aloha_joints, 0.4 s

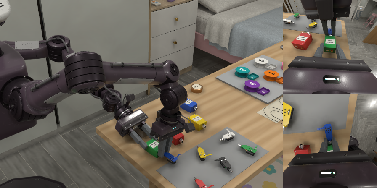R joints -17 131 -2 95 -74 39 10, 386 -509 22, -16 -1 -99, -99 -5 17, 14. L joints 89 -21 -103 70 -10 -4 -84, 380 -442 24, 7 -92 -37, -100 -8 0, 40. Torso joints 464. Camera -224 -1129 803, 54 65 -54, 77 -64 0
[1.556, -0.362, -1.805, 1.222, -0.167, -0.071, -1.474, 0.36, -0.301, 2.290, -0.041, 1.653, -1.283, 0.674, 0.174, 0.13, 0.464]

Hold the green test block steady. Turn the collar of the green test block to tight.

[1.556, -0.364, -1.806, 1.222, -0.170, -0.079, -1.472, 0.32, -0.662, 2.533, -0.008, 1.418, -1.388, 0.925, 0.090, 0.09, 0.463]
